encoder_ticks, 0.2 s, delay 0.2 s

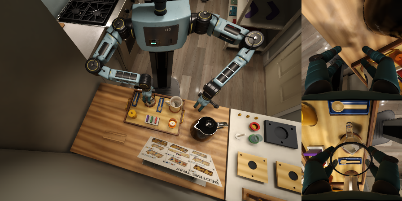R joints 72 41 -95 119 -110 82 95, 365 -101 111, 0 0 -100, -97 25 0, 74, tips 19 -46 131, 19 44 132, -19 44 132, -19 -46 131. L joints 89 62 -112 109 -99 64 3, 445 257 106, 6 -6 -100, 69 -72 8, 47, tips 19 32 130, 19 -31 131, -19 -31 131, -19 31 131. Torso joints 767. Base. Camera 791 -3 1035, -39 -8 -92, 0 100 -9
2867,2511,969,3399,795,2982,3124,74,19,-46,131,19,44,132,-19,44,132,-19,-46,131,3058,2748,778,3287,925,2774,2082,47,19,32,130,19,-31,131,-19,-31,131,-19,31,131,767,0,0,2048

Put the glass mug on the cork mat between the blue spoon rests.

2882,2515,984,3414,815,3000,3128,90,19,-54,131,19,53,132,-19,53,132,-19,-54,131,3075,2759,788,3302,938,2797,2080,47,19,31,130,19,-32,131,-19,-31,131,-19,31,131,767,0,0,2048
